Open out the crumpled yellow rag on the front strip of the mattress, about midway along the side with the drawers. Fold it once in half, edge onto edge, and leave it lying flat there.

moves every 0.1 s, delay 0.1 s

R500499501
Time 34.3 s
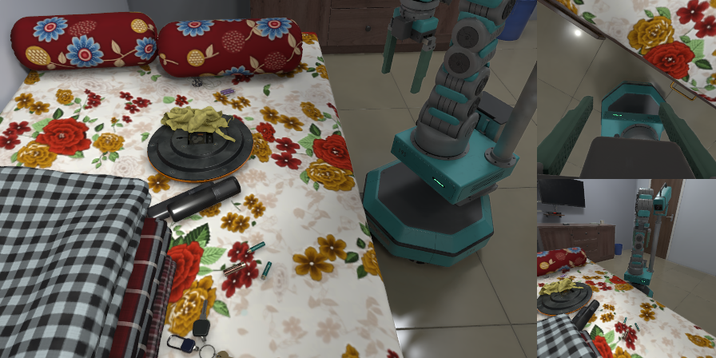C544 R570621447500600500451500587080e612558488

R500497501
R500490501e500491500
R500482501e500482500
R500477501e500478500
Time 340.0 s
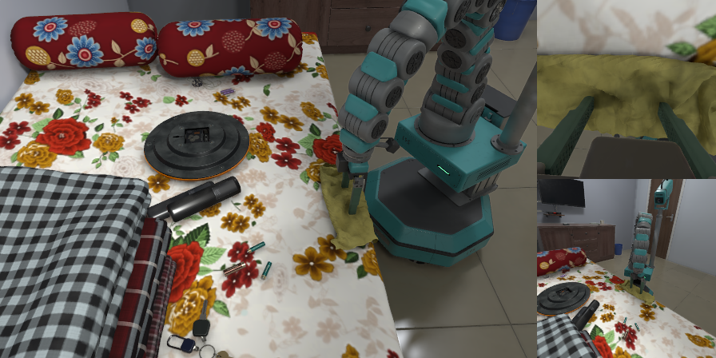C544 R548692426500600500493500600078e582581455

R475504501
R474504502
R474504503500499500500
R474504502
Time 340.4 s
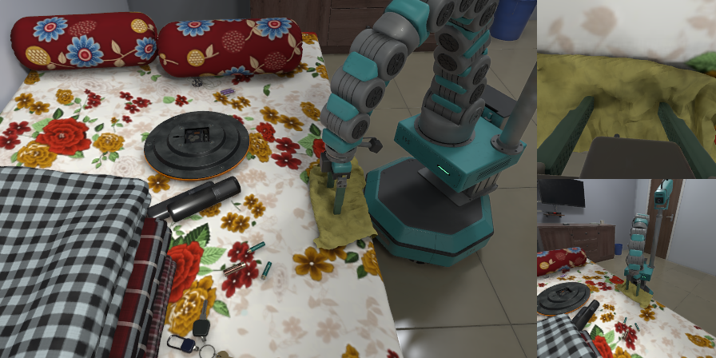C544 R538692427501600500492500600078e574583456

R473504501500497501500
R473504502500494500500
R474504502500492500500
R474504502500492501500
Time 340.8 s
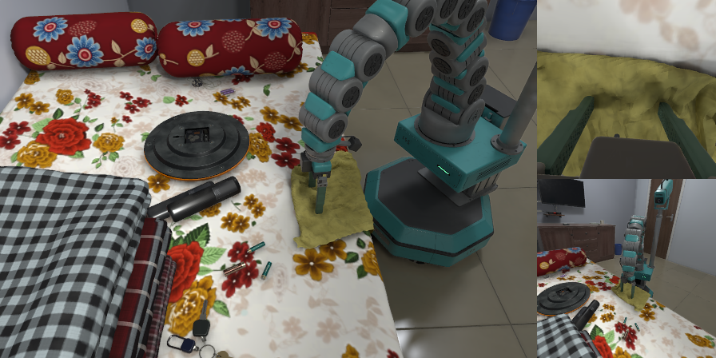C544 R527692427501600500487500599078e565586456

R478504502499493501500
R483504502499494500500
R489504501
hold
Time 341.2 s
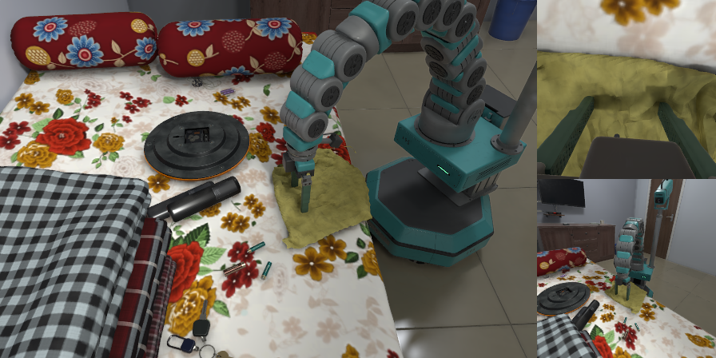C544 R517692428501600500477500597078e559589457

hold
hold
hold
R501504501500499500500
R501504502500498500500
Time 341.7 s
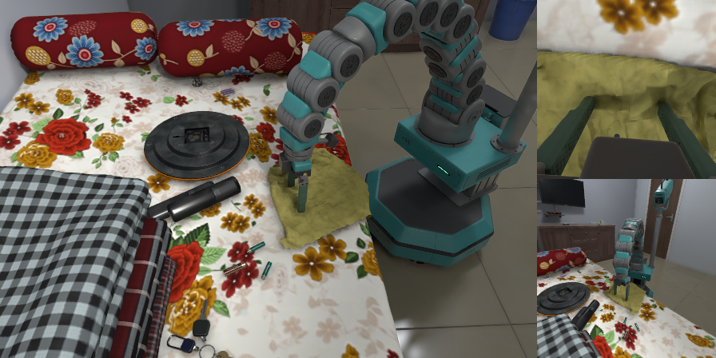C544 R516692428500600500476500597078e558589457

R501504503499497500500
R500503505500493500500
R500503508500489500500
R500503510500486500500
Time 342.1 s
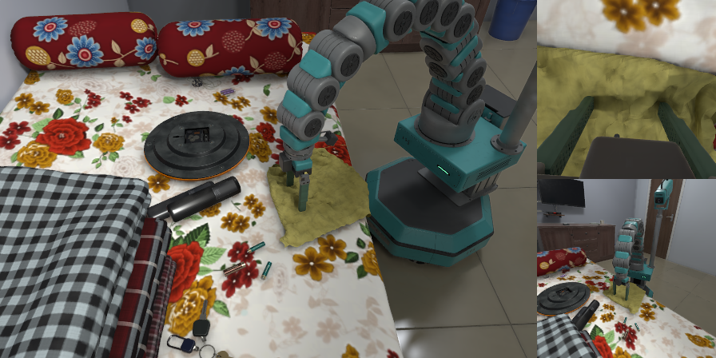C544 R516692429500600500468500595079e558589458

R500504511500484500500
R500503511500483500500
R500503511500483500500
R500504512500483500500
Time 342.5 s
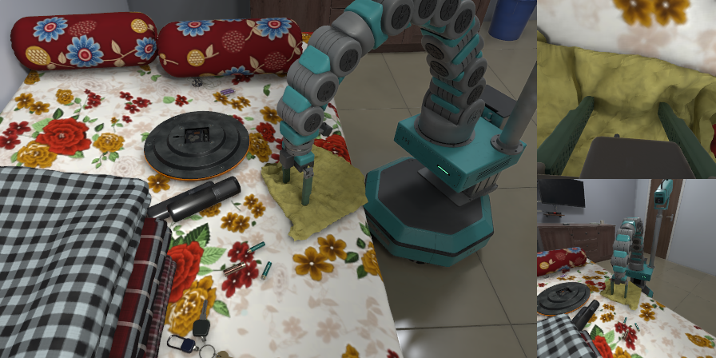C544 R516692433500600500447500585078e558588462

R500504512500482500500
R501504513500482499500
R501504514500483500500
R501504514500483500500
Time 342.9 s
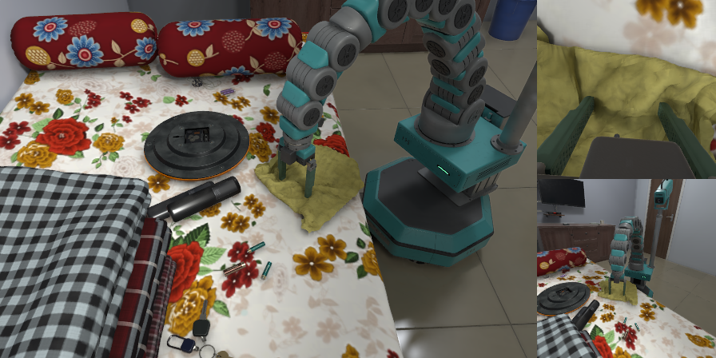C544 R516692438500600500427500568078e557587466

R502504514500482499500
R502504514501482499500
R502504515501483500500
R501504514500484500500
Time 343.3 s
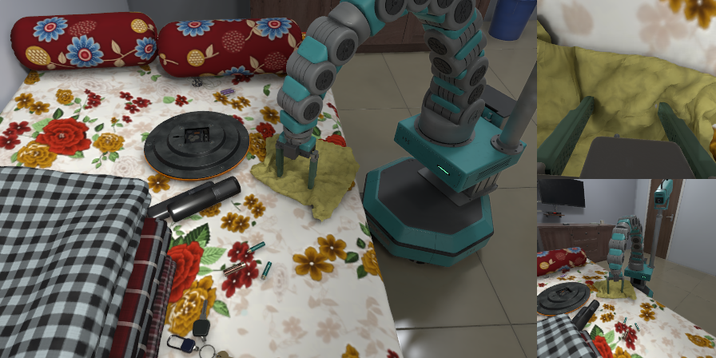C544 R516692443500600500412500547078e557586471

R501503512500485500500
R501503510500488500500
R502504507501492500500
R502504505501496500500
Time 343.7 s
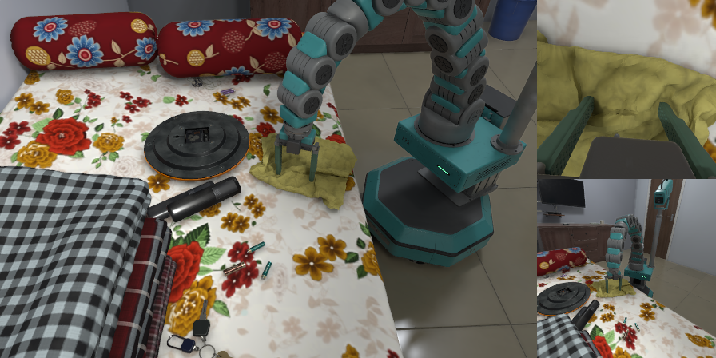C544 R516692448500600499404500529078e557586477

hold
hold
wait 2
R500504498
R499504493500502500500
